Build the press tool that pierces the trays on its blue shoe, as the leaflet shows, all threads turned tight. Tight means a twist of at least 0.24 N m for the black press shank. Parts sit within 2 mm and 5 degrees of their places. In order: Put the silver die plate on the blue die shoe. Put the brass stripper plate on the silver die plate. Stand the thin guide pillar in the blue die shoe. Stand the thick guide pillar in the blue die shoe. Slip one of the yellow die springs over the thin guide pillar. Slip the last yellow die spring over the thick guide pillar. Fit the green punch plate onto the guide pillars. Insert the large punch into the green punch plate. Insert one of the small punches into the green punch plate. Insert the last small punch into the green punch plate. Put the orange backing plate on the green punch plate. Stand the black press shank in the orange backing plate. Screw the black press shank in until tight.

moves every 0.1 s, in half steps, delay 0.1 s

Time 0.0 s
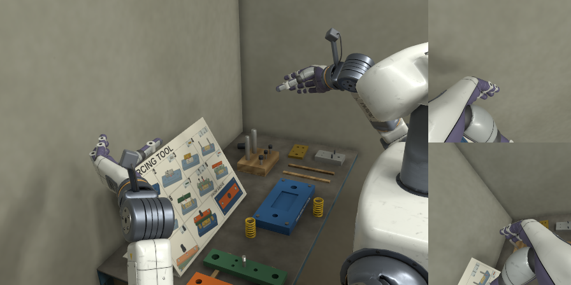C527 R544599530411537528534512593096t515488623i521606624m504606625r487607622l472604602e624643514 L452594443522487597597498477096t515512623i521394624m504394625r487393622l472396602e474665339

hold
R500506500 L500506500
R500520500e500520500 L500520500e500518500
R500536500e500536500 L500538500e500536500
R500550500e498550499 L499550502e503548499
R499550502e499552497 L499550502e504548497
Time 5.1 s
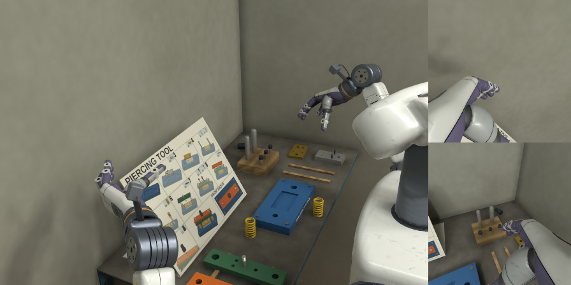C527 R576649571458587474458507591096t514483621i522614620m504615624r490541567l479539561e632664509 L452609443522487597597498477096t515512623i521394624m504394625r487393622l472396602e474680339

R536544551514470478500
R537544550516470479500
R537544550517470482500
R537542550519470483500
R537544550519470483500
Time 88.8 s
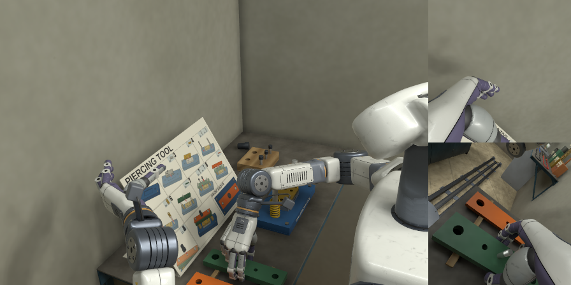C527 R509698462500600500451500413053t515514625i524582626m506582626r490540566l479539559e591661518 L452609443522487597597498477096t515512623i521394624m504394625r487393622l472396602e474680339

Rt500500499m500499500
Rt501512498i499493499m500493498r500500499l500500499
Rt502524495i499487498m500487497r500500497l500500497
Rt502533491i499483497m500483495l501500497
Rm500484496r500500497
Rt502533491i499483497m500483496r500500497l501501498
Rl501500498
Rr500500497l500500498
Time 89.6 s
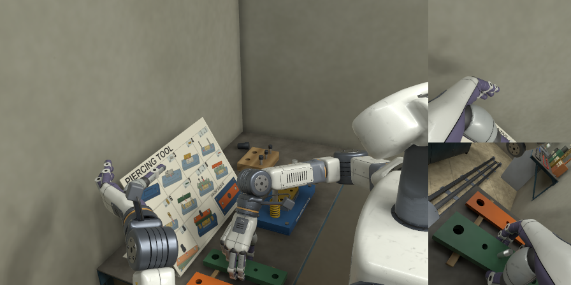C527 R509698462500600500451500413048t515517624i524580625m507580625r490540561l479539555e591661518 L452609443522487597597498477096t515512623i521394624m504394625r487393622l472396602e474680339

Rm499483496r500500497l500500498
hold
R501500498499498502500r500501498l500501498
R500498500
R500494500
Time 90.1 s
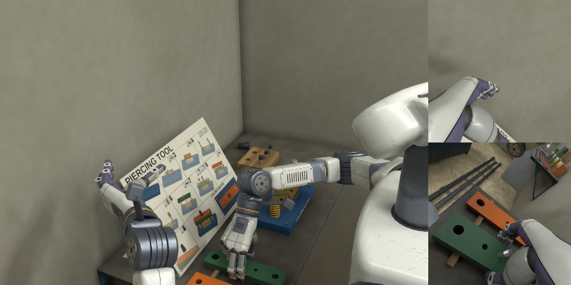C527 R509698462500600500452500412048t515517624i524580625m506580625r491540558l479540552e591661518 L452609443522487597597498477096t515512623i521394624m504394625r487393622l472396602e474680339

R500490500t503533491r499501499l500501499
R500484500500500500500
R500470500
R503454504499504502500r500501499l500501499
R512440520499514502500
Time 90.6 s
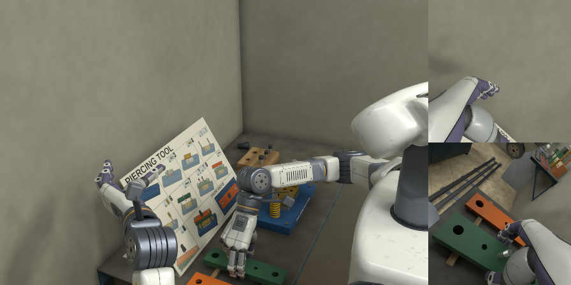C527 R509694462500600500451500413048t515517624i524580625m506580625r490541557l478542551e591659518 L452610443522487597597498477096t515512623i521394624m504394625r487393622l472396602e474680339

R522424539500526500500
R529424555500536500500
R535432558500540500500
R534442559500540500500
R534442559500538500500
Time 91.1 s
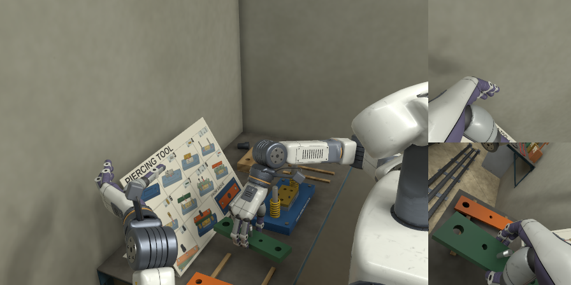C527 R516679475500600500427500431048t516517624i524580625m506580626r490542556l478542551e606648522 L452609443522487597597498477096t515512623i521394624m504394625r487393622l472396602e474680339

R532444558500538500500
R534444559500540500500
R534448559500540500500
R534452559500540500500
R532458558500540500500
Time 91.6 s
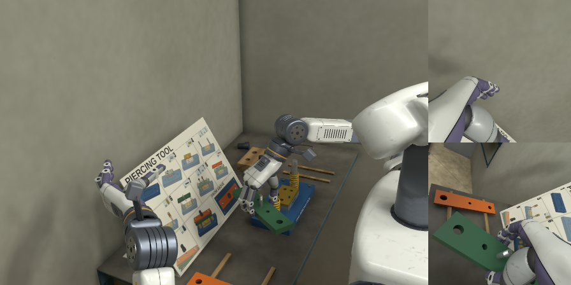C527 R524668491500600500408500461048t516517624i524580625m506580626r490542556l478542551e624637520 L452610443522487597597498477096t515512623i521394624m504394625r487393622l472396602e474680339

R534464559500540500500
R533470561502540501500
R534476559503538499500
R534482559500538500500
R534488559500540500500
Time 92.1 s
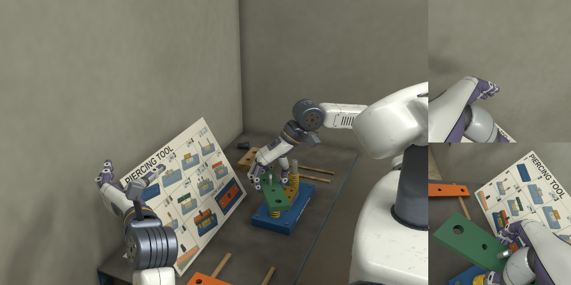C527 R532663507500600500400500494048t516517624i524580625m506580626r490542556l478542551e638626514 L452610443522487597597498477096t515512623i521394624m504394625r487393622l472396602e474680339

R533490561500540500500
R534492559501540498500
R534490559502540501500e528480479
R533490557502540501500
R533490557502538501500
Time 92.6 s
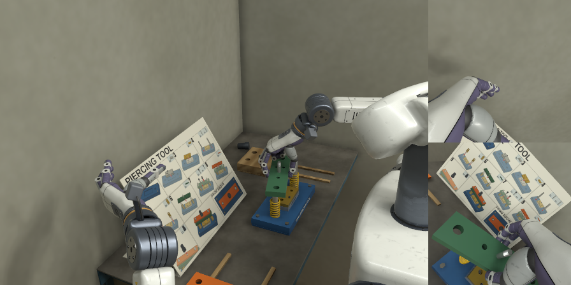C527 R541663523500600500405500530048t516517624i524580625m506580626r490542556l478542551e646620508 L452610443522487597597498477096t515512623i521394624m504394625r487393622l472396602e474680339

R530496553500534500500
R522504539500526500500
R514508521500516500500
R506504506
R503496499503502499500
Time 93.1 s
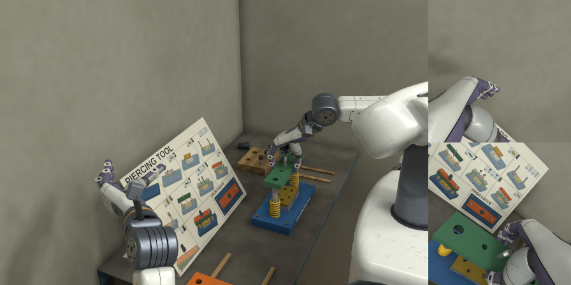C527 R546666532500600499412500548048t516517624i524580625m506580626r490542556l478542551e649617506 L452610444522487597597498477096t515512623i521394624m504394625r487393622l472396602e474680339

hold
hold
hold
hold
hold
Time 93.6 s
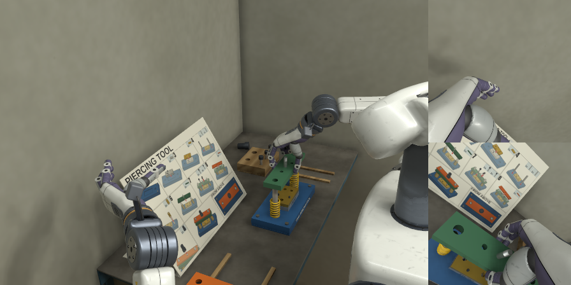C527 R546666532500600500412500548048t516517624i524580625m506580626r490542556l478542551e649617506 L452610444522487597597498477096t515512623i521394624m504394625r487393622l472396602e474680339

R500488496
Rt501533490r500501500
R500488496
hold
hold
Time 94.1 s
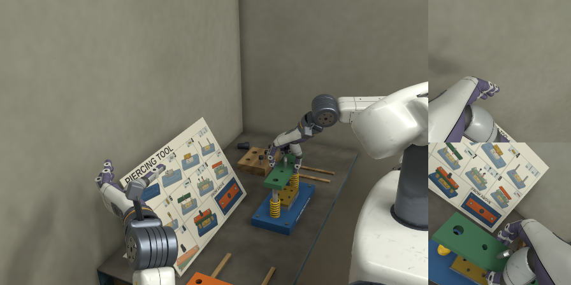C527 R546666531500600500412500548048t515517624i524580625m506580626r490543556l478542551e649617506 L452610444522487597597498477096t515512623i521394624m504394625r487393622l472396602e474680339

hold
R502490496500502500500
R503492495
R501496494500502500500
R500500496
R499502497
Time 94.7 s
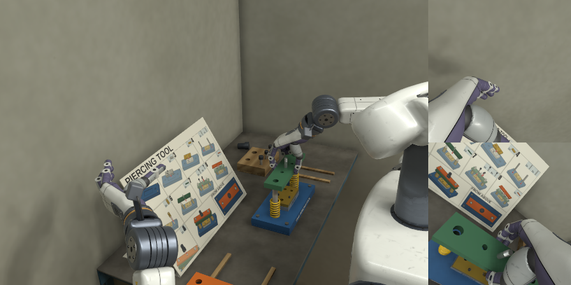C527 R546667531500600500413500549048t515517624i524580625m506580626r490543556l478542551e649617506 L452610443522487597597498477096t515512623i521394624m504394625r487393622l472396602e474680339

R501502498
R501502498
R501500498
R499500497
R500502496t503533491m500483495
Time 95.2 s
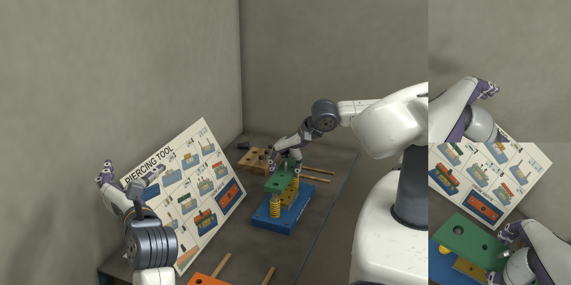C527 R546670531500600500413500549048t515517624i524580625m506580626r490543556l478542551e649617506 L452610443522487597597498477096t515512623i521394624m504394625r487393622l472396602e474680339

R502502496
R502502496
R501502498
R499502497
R501502498
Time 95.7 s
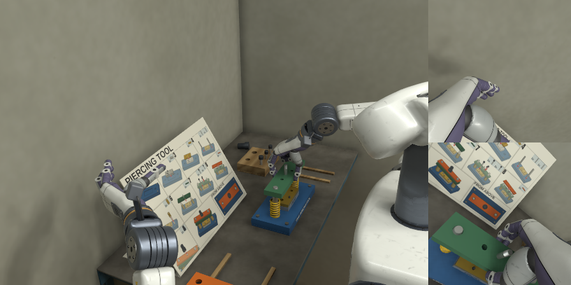C527 R546673531500600500413500549048t515517624i524580625m507580626r490543556l478542551e649617506 L452610443522487597597498477096t515512623i521394624m504394625r487393622l472396602e474680339

R499502497
R502502496
R500500496
R501500498
R499502497
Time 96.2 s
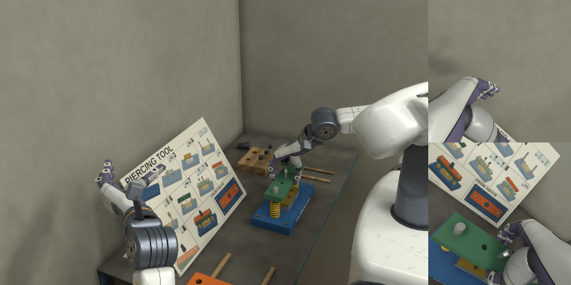C527 R546676531500600500413500549048t515517624i524580625m507580626r490543556l478542551e648617506 L452610443522487597597498477096t515512623i521394624m504394625r487393622l472396602e474680339

R501502498
R502502496
R501502498
R502502496
R499502497
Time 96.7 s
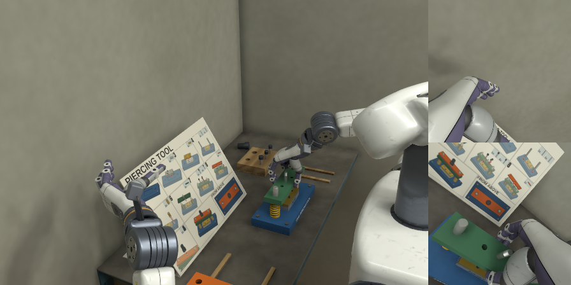C527 R546679531500600500413500549048t515517624i524580625m507580626r490543556l478542551e648617507 L452610443522487597597498477096t515512623i521394624m504394625r487393622l472396602e474680339

R499502497
R501504498
R501490498t504533491m499483495
hold
R500492500
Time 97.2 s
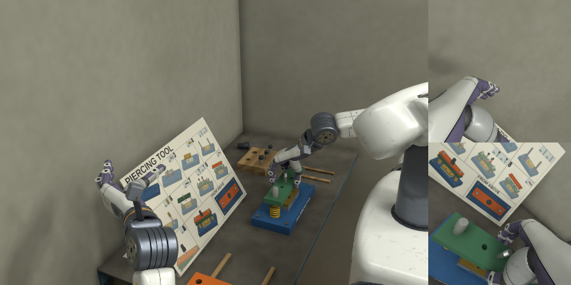C527 R546679531501600500413501549048t516517624i524580625m507580625r490543556l478542551e648617507 L452610444522487597597498477096t515512623i521394624m504394625r487393622l472396602e474680339

hold
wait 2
R501498498t502525494i498487498m499487496
Rt501509499i499496500m500495499
R502496496t500499500i500501500m500501500
R501494498t500497500i501503500m500503500
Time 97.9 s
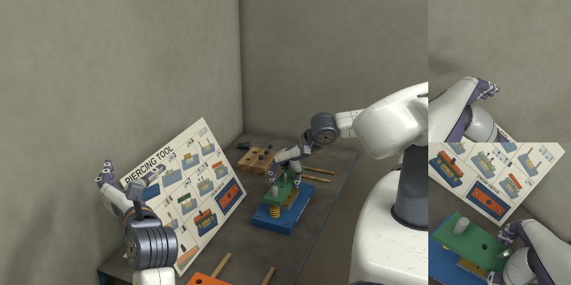C527 R546679531500600500413500549051t515515625i524581625m506581626r490543556l478542551e648617507 L452609443522487597597498477096t515512623i521394624m504394625r487393622l472396602e474680339

Rt500495500i501505500m500505500
R501496498t500489500i500509500m500509500r500500503l500498503
R501492498t500492500i499505500m500505500r500499504l500499503
R500484500t500496500i499500500m500501500r500498507l501498506
R500470500t500501500m500498500r500499504l500499504
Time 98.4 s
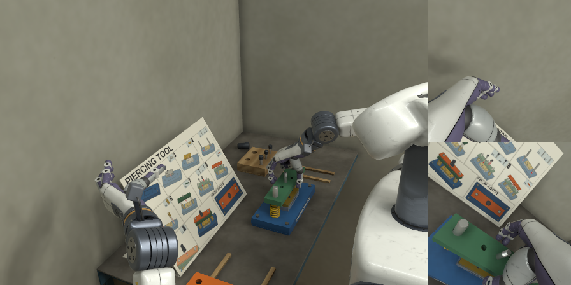C527 R546677530500600500413500549068t515506625i524589625m506589626r490542559l478541553e648617506 L452609443522487597597498477096t515512623i521394624m504394625r487393622l472396602e474680339

R500462500r500501503l500500503
R500464500r500500502l500500502
R500476500
R500488500
Rr500499501l501500501
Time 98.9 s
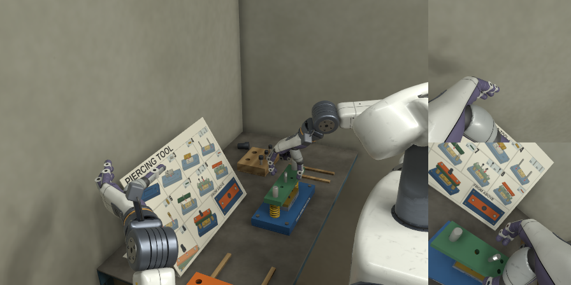C527 R546669530500600500413500549065t515507625i524586625m506587626r490541564l478540558e649616506 L452609443522487597597498477096t515512623i521394624m504394625r487393622l472396602e474680339

Rr500499502
hold
Rl500499501
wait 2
R499502502
R500502504
hold
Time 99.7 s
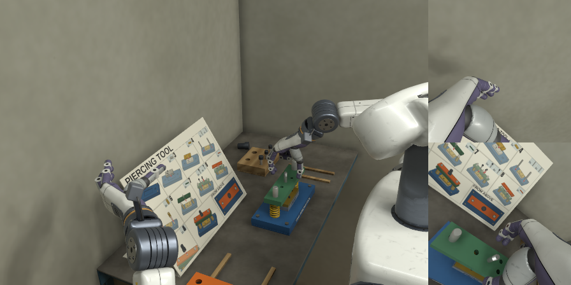C527 R546670531500600500413500549065t515507625i524586625m506587626r490540566l479539560e649616506 L452609443522487597597498477096t515512623i521394624m504394625r487393622l472396602e474680339

R500500500
hold
hold
Ri500501500m500499499
Rt500496500i498506500m499487496
Rt500489500i495513500m498466479
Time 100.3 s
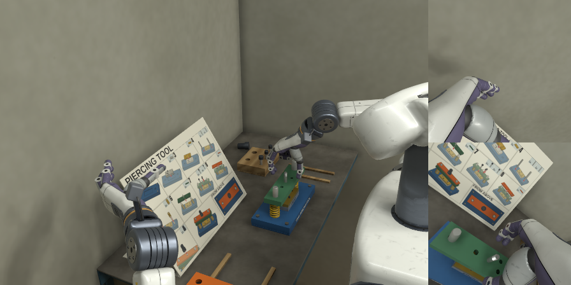C527 R546670531500600500413500549064t515507625i524587626m506586625r490540566l479539560e649616506 L452609443522487597597498477096t515512623i521394624m504394625r487393622l472396602e474680339

Rt500484499i494516499m499461462
Rt500485498i494511499m501473459
Ri496506498
Rm501497489
Rm501499494
